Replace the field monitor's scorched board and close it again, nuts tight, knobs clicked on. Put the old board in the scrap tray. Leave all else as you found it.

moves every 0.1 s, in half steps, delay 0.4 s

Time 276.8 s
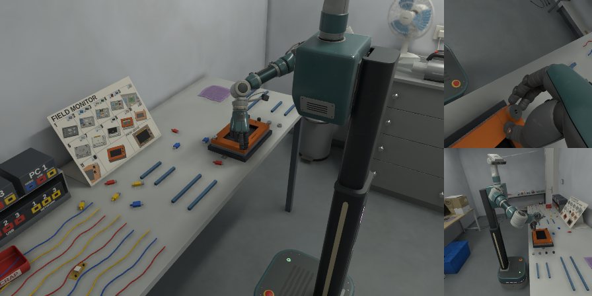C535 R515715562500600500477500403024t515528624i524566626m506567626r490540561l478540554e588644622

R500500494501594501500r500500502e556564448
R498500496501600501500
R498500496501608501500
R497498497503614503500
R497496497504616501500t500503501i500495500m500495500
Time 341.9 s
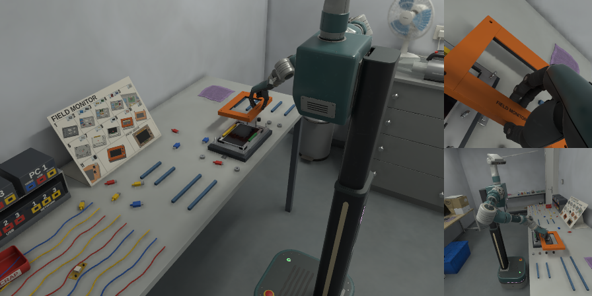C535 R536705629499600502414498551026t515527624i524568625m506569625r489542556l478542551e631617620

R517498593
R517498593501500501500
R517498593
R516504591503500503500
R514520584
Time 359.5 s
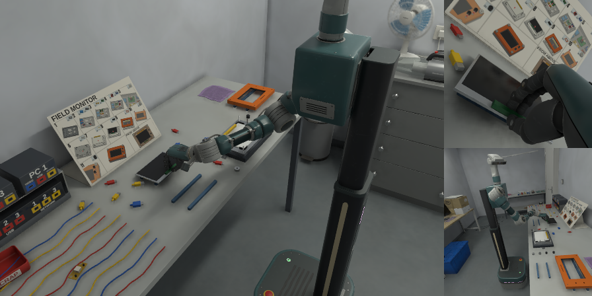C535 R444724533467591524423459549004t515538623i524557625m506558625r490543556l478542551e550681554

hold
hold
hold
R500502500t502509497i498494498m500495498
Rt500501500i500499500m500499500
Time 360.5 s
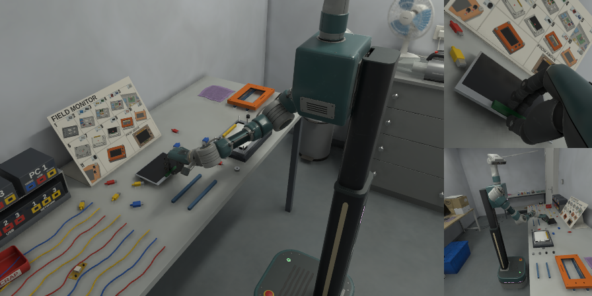C535 R444727533466591525424458550008t515536624i524559626m506559625r490543556l478542551e548679555

hold
Ri500502500r500499501l500499501
R503498497r500500503l500500503
Rr500499504l500499504
Rt500499501r500497504l501498506
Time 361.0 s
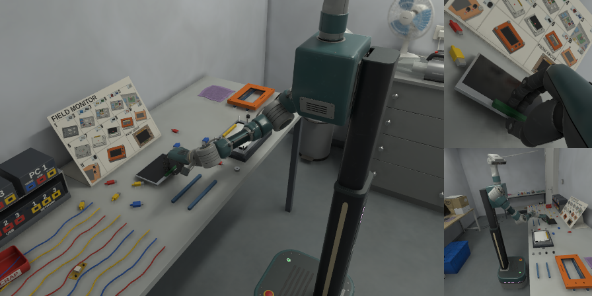C535 R444727533466591525424458550015t515532624i524562626m506563625r490543556l478542551e548680555

Rr500498505
Rr500500504l501500502
Rr500501503l501500502
R501482499499500499500t501497500i500503500m500503500r500500502e491494513
R500454500497500497500r500500502e480480533
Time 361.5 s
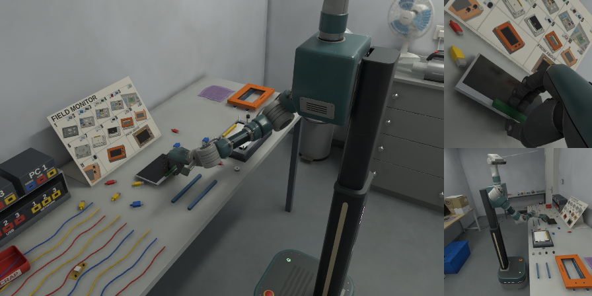C535 R444727533466591525424458550017t514531625i524563626m506563625r490540563l478540558e548680555

R504430507496500493500l500499501e475472550
R516416518494500489500r500500501
R532428536491498486500
R550454558490498485500
R562480574490500485500
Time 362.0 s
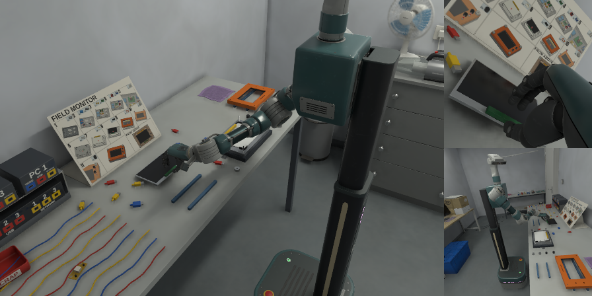C535 R444718534468592523423460551022t515528625i524566626m506566625r490541566l479539560e545676561

R568492580490500485500e557498577
R568498577491498486500e558492576
R566498578492498488500e562490571
R566500575491500486500e565488566
R566500575491500486500e564482563
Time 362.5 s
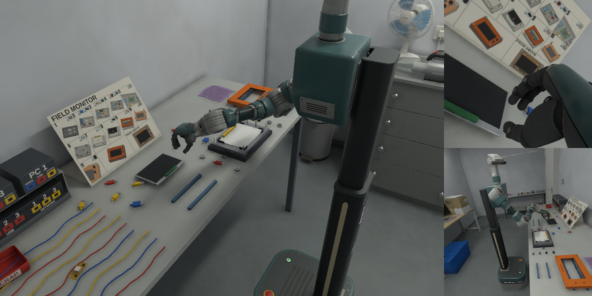C535 R458708549480597514418476552023t515528625i524566626m506566625r490540566l478539560e555676579

R566500575492498485500e566476561
R566500578492498485500e567472560
R565498577492500488500e568468556
R566500575492500488500e570464554
R566500575491498486500e571458550
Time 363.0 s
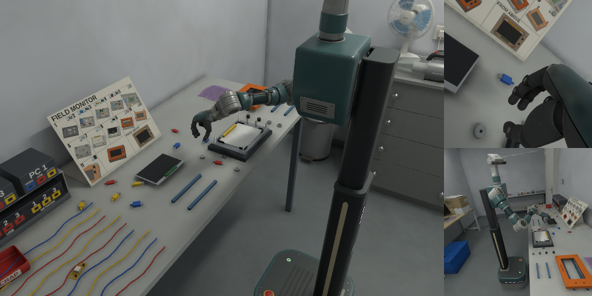C535 R478707571493600505415491552023t515528625i524566626m506566625r490540566l478539560e572672597

R568500577491498486500e570454546
R559510569491500486500e558458535
R544534552492500485500
R527540533492500488500
R515530516
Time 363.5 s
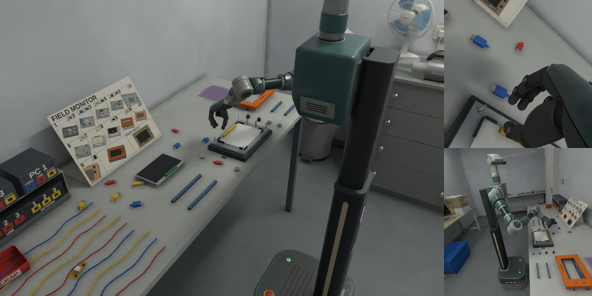C535 R494707590503600498414504552023t515528625i524566626m506566625r490540566l478539560e591662611

R507512507500500497500
hold
hold
hold
hold
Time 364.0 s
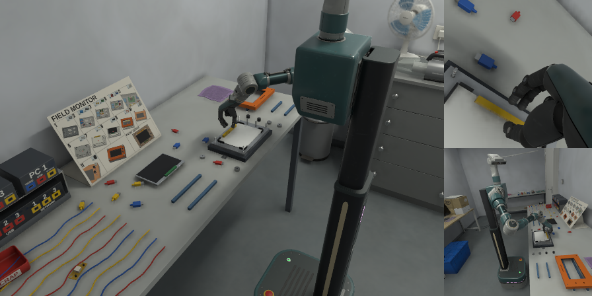C535 R501714599512599493415514551023t515528625i524566626m506566625r490540566l478539560e597658613

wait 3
R498510496500498500500
R498520496
R501522496
R501516499
R501514499
R500512497
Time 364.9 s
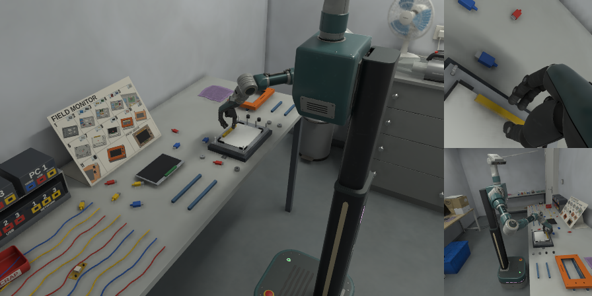C535 R501717599512599493415514550023t515528625i524566626m506566625r490540566l478539560e596659613

R501508496
hold
hold
Rt500504500i500496500m500497500
Rt500506500i500494500m500495500
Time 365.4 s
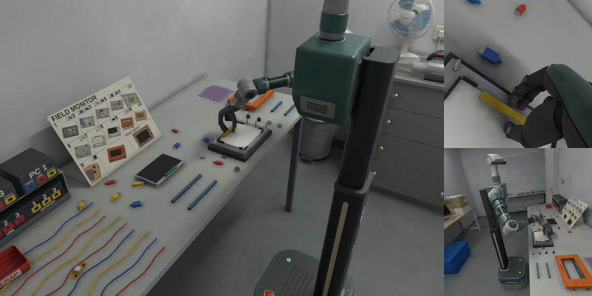C535 R501720599512599493415514550023t515528625i524566626m506566625r490540566l478539560e596660612

Rt500506500i500494500m500495500
R501500499t500506500i500494500m500495500
Rt500505500i500494500m500495500
Rt499506500i499498500m500495500
Rt499501499m500494499
Rt500507498i499495499m500498499
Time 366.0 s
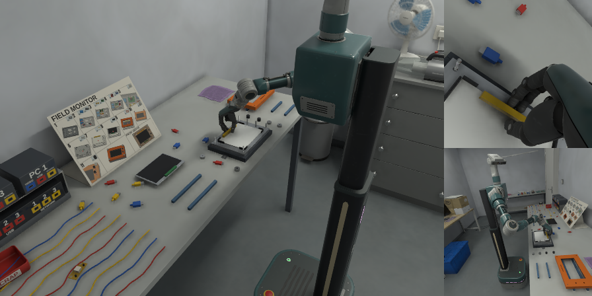C535 R501720599512599493415514550010t516534625i524559626m506560626r490540566l478539560e597660612

Rt501516495i499490497m500494497r500500498l501501498
Rt502524491i498487495m499491495r500500497l501500497
Rt503525489i497487494m499490494r500500497l501500497
Rt502526490i497486495m499489495r500500497l501500497
Rr500500497
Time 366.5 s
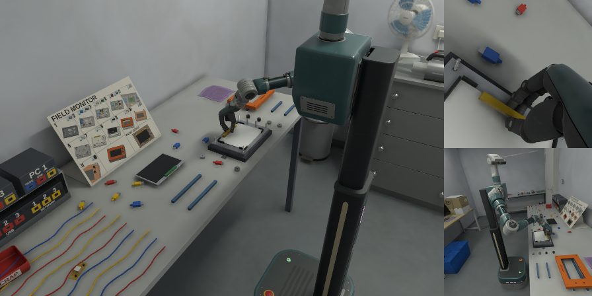C535 R501720599512599493415514550006t515536625i524556626m507557626r490540566l479539560e596660612

Rr500500497l500500498
Rr500500497l500500498
R500498497
R500492497r500501497l500501498
R500482497
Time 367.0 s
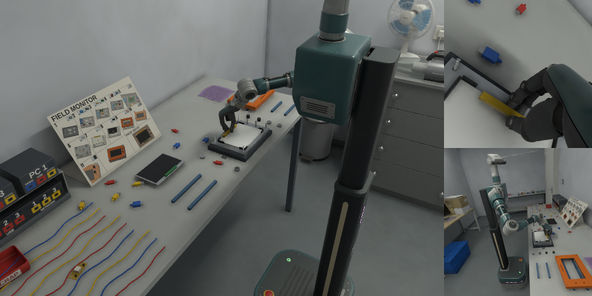C535 R501720599512599493415514551004t515537625i525556626m506556625r490540561l479539555e597660612

R500472497
R500468497t503526489r500501499l500501499
R501476499
R501484499
Rr499501499l500501499
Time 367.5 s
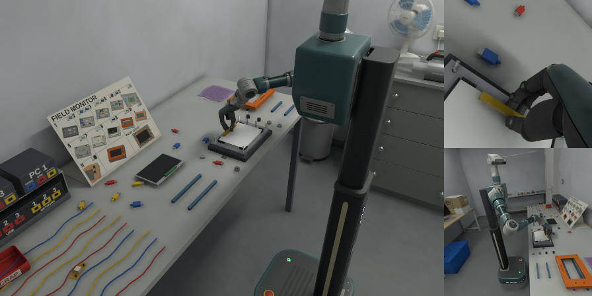C535 R501717599512599493415514551004t515536625i525556626m506556625r490541557l479540552e597659612

hold
hold
R516478518
R534462543500502500500
R549468562
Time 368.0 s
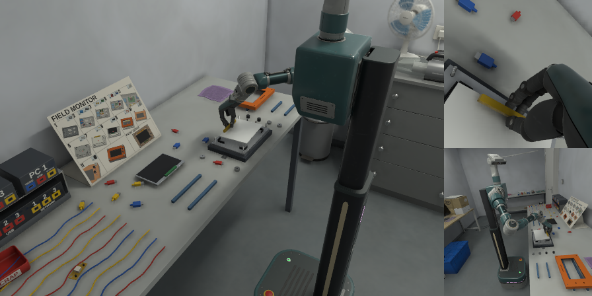C535 R501714599512599493415514550004t515536625i525555626m506556626r490542556l478542551e597658613

R556488569500502500500
R558498573
R559500574e556440516
R559498574500502500500
R559498574
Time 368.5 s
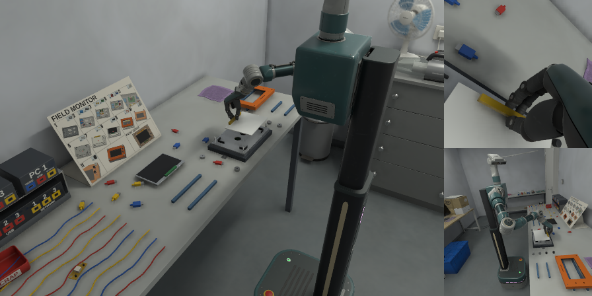C535 R510708611511599493415513552004t515536625i525555626m506556626r490542556l478542551e607649618

R558498573501502499500
R558498573
R558498576500502500500t505526489i496487494r500501500
R559498574500504500500
R559498574
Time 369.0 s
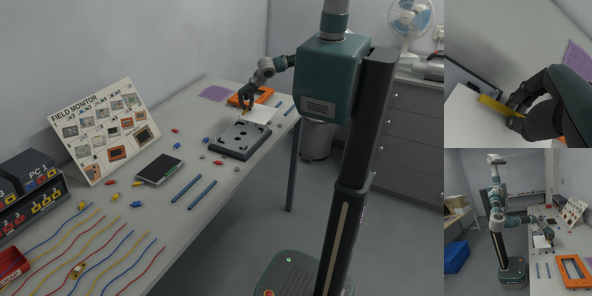C535 R527709633511599494416513553004t515536625i525555626m506556626r490542556l478542551e621635621

R558498573
R558498573501502499500
R558500573
R558512570
R552528565501502499500
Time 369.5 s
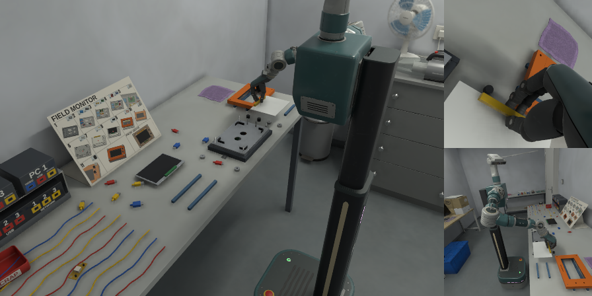C535 R540708652511599493417513554004t516536625i525555626m506556626r490543556l478542551e628623621

R536550544
R521560522500502500500
R510548507
R506526503
hold
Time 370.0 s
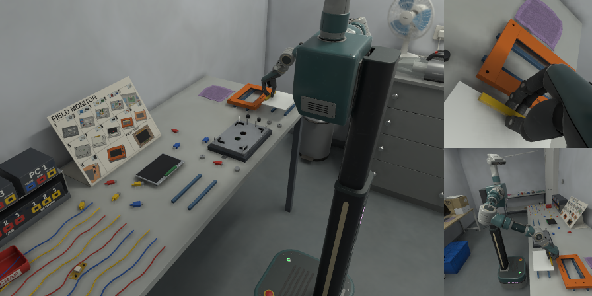C535 R554714670511599494418513556004t516536625i525555626m506556626r490543556l478542551e629623620

hold
hold
hold
R501504496503498500500
R501510496504496498500
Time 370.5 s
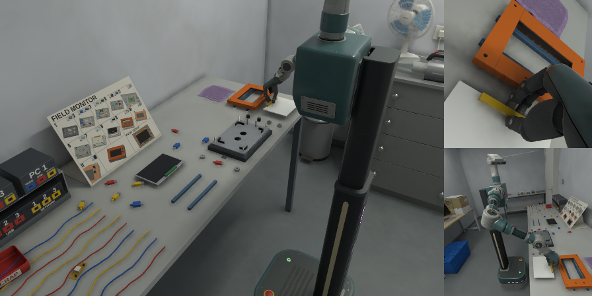C535 R555722672511599494418513556004t516536625i525555626m506556626r490543556l478542551e627628620

R501512496504496498500
R498508496
R498506496
R500504497
R501502496
hold
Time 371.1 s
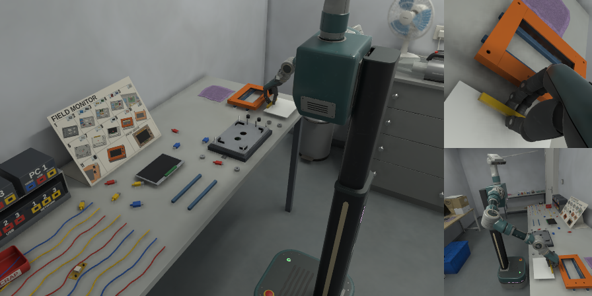C535 R555724672511599496417512555004t516536625i525555626m506556626r490543556l478542551e626629620

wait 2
Rt502513496i497493498m499494498
Rt499500500i500499500m500499500
Rt500499500i500501500m500501500
Rt500499500i501502500m500502500
R501502496t501499499i500502499m500502499
Rt500498500i500503500m500503500
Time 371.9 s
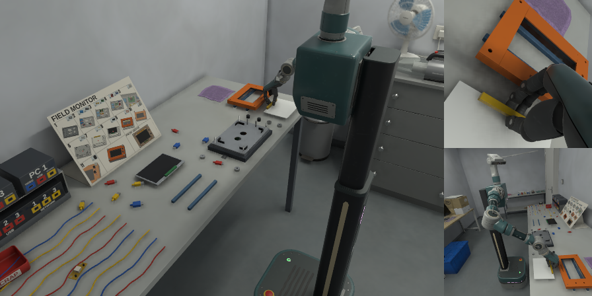C535 R555725672511599496417512555006t515536625i525556626m506557626r490543556l478542551e626630620

Rt500492500i499508500m500507500r500498503l501498502
Rt500491500i499507500m500506500r500497504l500499503
Rt500491499r500498507l501498506
Rl500500504
Ri499500500r500500504l500500502
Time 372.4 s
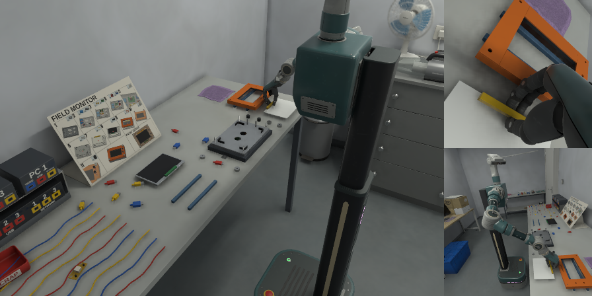C535 R555725672511599496417512555013t515533625i525561626m506562626r490542557l478541551e626630620

Rt500501500l500500502
Rt500503501r500500502
Rt500504501
Rt500504500l501500501
Rr500500501
Rt500503500l500499501
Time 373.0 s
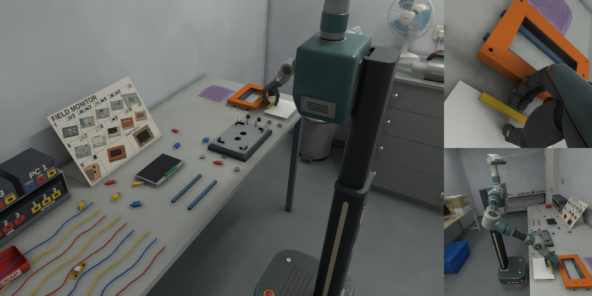C535 R555725672512599496417512555025t515525624i524565626m506565626r490540564l478540558e626630620

R500494497t499503500l500499501
R500484497
R500470497t500500499
R498456496
R500450494
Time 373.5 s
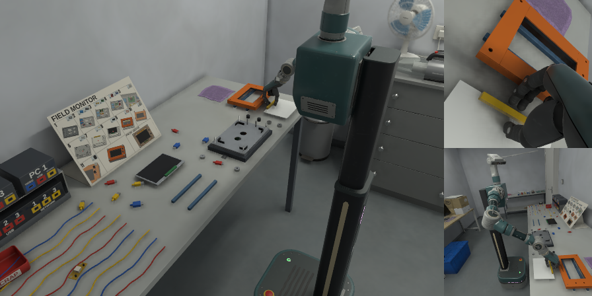C535 R555725672512599496417512555021t515529625i523565626m506565626r490540566l478539560e626630620

R501448496
R501456496
R500470497
R500486497
hold
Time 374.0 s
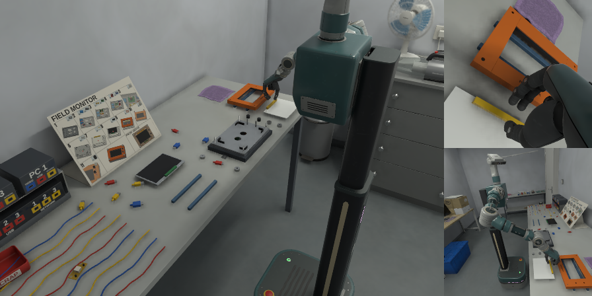C535 R555715672512599497417512555021t515529624i523565626m506565626r490540566l478539560e629622620

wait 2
Rt500495501i500506501m500496497
Rt500483503i498519503m499484485
Rt500470501i495531500m499479468
Rt500467498i495531497m500484458
Rt500476496i494520495
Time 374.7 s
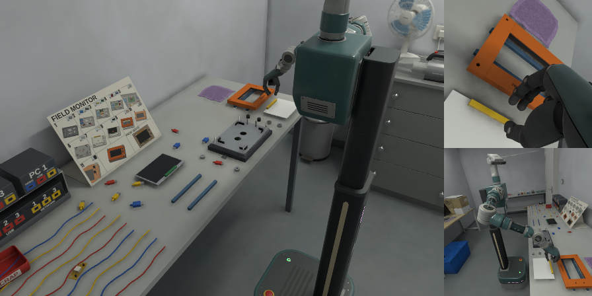C535 R555711672511599496417512554022t515528624i523567626m506564625r490540566l478539560e630620620

hold
Rm500500495
Rm500501496
hold
hold
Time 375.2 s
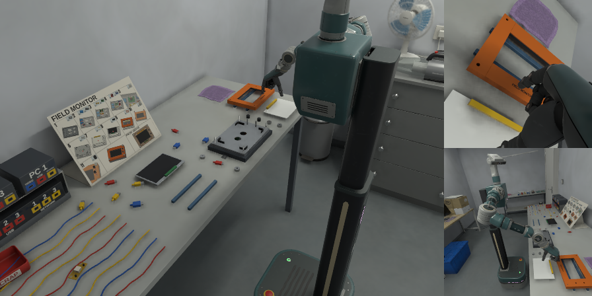C535 R555711672512599496417512555067t515491624i517604624m506542579r490540566l478539560e630620620

hold
hold
R485482467500478503500t500509502i499491502
R469470436500458506500t500515502i499485502
R460474417502452507500t500517501i500483501
R454490408500454506500t500512500i500487500
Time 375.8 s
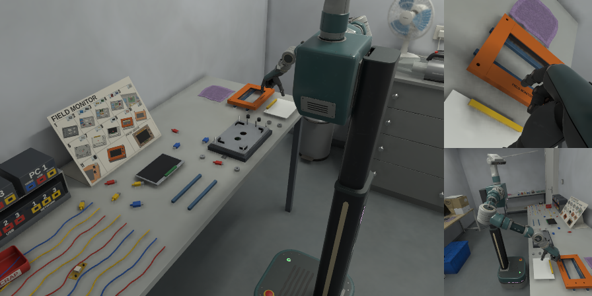C535 R555711671512599496416512553070t515488623i515605624m506543575r490540566l478539560e630620620

R451498406499456504500t500511500i500488500
R450500404499456504500t500513500i500487500
R450498404500456506500t500513500i500488500
R450498404500456506500t500510500i500490500
R451498406499456504500t500508500i500495500
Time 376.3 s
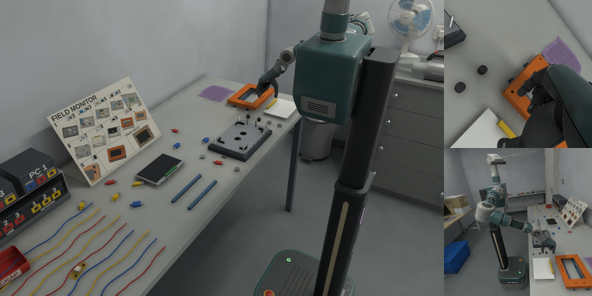C535 R545707652508600501402507518039t515509624i515583625m506543575r490540566l478539560e631617620

R451498406497454506500t500502500i500496500e477534504
R453498407496454504500i500499500
R453498407496456504500t501505499i501493499m500500499r500500499l500500499
R453500404496456504500t500502500i500499500m500501500r500500499l501500500
R453500407497456503500t501506499i501494499m500500499
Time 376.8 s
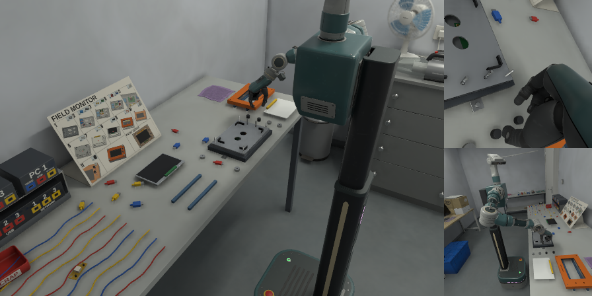C535 R531707627502600503403503477018t515524625i515570625m506543574r490540566l478539560e627625621

R453502407497456503500t500499500i499502500m500500501r500500501
R454508411496454504500
R464530431496452504500
R477550454496454504500
R489544473497468503500
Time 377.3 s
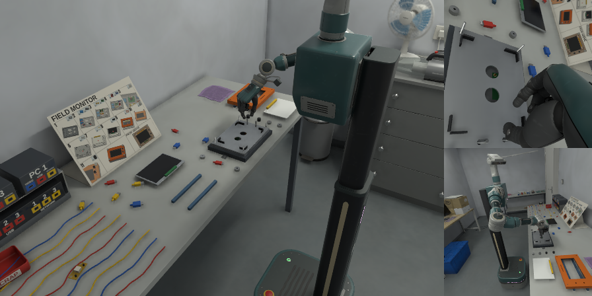C535 R517707600498600500423498436013t515527624i516566625m506543574r490540566l479539560e616639620

R495524485499484501500
R498508493
hold
hold
R501510499
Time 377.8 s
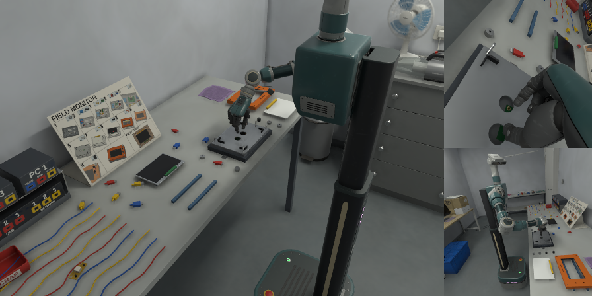C535 R513716591496600496444495417015t515525624i515568625m506543575r490540567l479539560e604651617

R501520499
R503522497
R501518496
R500514497
R500512497t500502500i500499500
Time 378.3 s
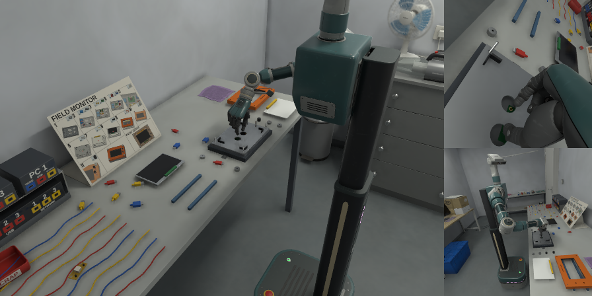C535 R513719592496600496444495417015t515525624i515568625m506543575r490540567l479539560e604652617

R501508499t501505499i501496499m500500499r500500499
R501504499500498500500t500501500i500499500
R500500497t500506499i500495499m500500499l500500499
R500500497t499499501i499502501l500501500
R500500497t500505499i500495499r500500499l500500499
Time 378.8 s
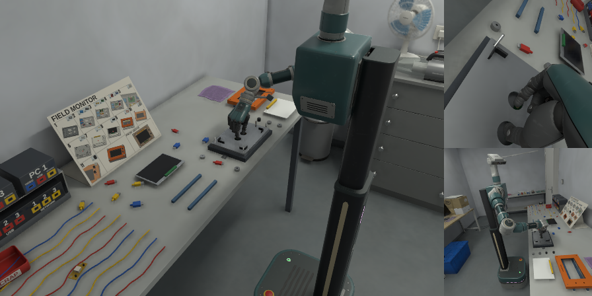C535 R513723592496600496445495417011t515528624i516565625m506543574r490540566l479539560e603654616

Rt500497501i500503501m500500501r500500501l500500501
Rr500500501
Rt500496501
Rt500499500
R500500497
Rt500504500i500496500
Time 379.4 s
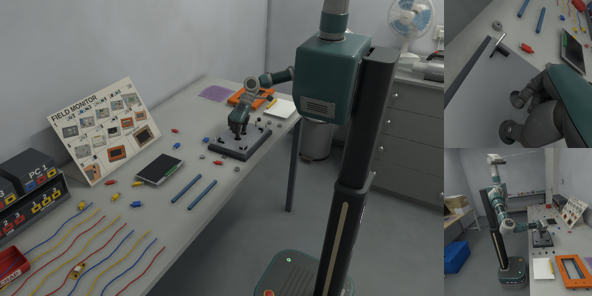C535 R513723591496600496445495417011t515528624i515566625m506543574r490540566l479539560e603654616

Rt500506500i500494500
R501500499i500494500
Rt500500499i500494500
Rt500503499i500496499r500500499l500500499
R500500497t500508498i501492497m500500497r500500497l500500498
Rt501509498l501500497
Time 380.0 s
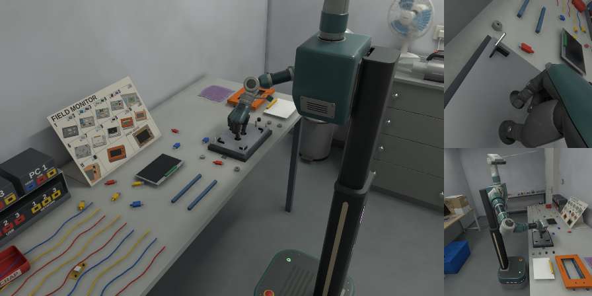C535 R513723591496600496445495417007t515530625i515563626m506543575r490540566l479539560e603654615

Rt501509498i501493498m500500497r500500497
Rm500500497r500500497l501501497
Rm500500497r500500497
Rm500500497r500500497l500500498
R500498497m500500497r500500497l500500498
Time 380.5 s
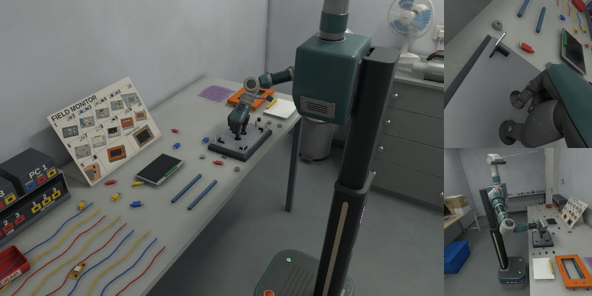C535 R513723591496600496445495417007t515530624i515561625m506544572r490540563l479539557e603654615

R500492497
R500484497m500500497r500501498l500501498
R500474497
R500468497
R500476497i501492498m500501499r500502499
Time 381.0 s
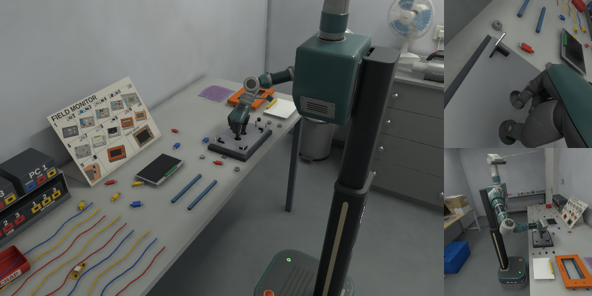C535 R513722591496600496445495417007t515531624i515561626m507544567r490540559l479540553e603654616

hold
hold
hold
R503486497
R503474497
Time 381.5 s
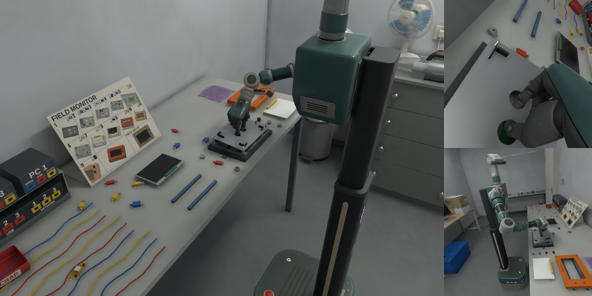C535 R512718591496600496445495417007t515531624i515561626m507545565r490542557l479541552e604652617

R500468497
R500470497
R500480497
hold
hold
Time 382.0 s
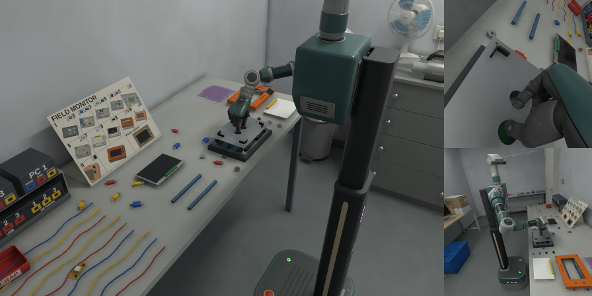C535 R513714591496600496445495417007t515531624i515561626m507545565r490542557l479541552e604650617

R486478474
R471460446e475500504
R459468421e457510499
R454488411
R454498408
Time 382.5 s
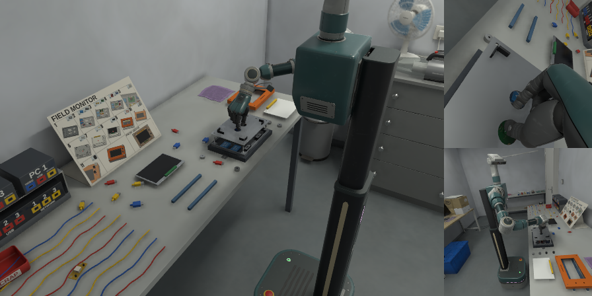C535 R512710590496600496445495417007t515531624i515561626m507545565r490542557l479541552e604650618

R453498410
R454498408
R454498408
R451496408
R451498408
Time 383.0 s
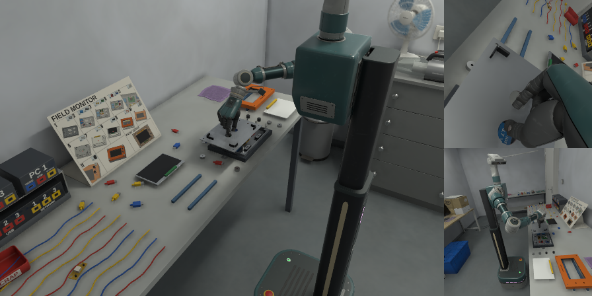C535 R500706568497600496445495416007t515531624i515561626m507545565r490542557l479541552e590656615

R454498408
R454498408
R453498410
R453498410500502500500
R453500410
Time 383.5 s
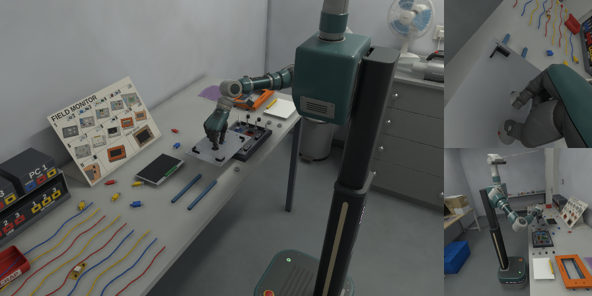C535 R487707544497600496445495416007t515531624i515561626m507545565r490542557l479541552e572664605

R454508411
R459530418
R465550429
R479566453
R489572473
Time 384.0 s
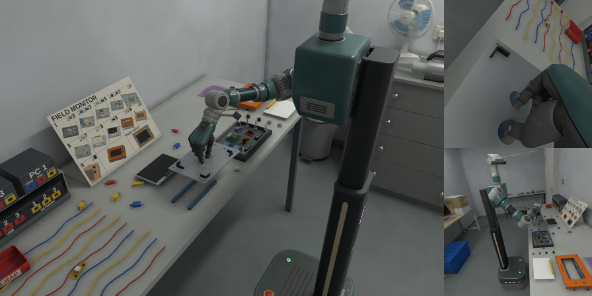C535 R474708518498600496445496417007t515531624i515561626m507545565r490542557l479541552e554669589

R495554490
R500530494
hold
R501502499
hold
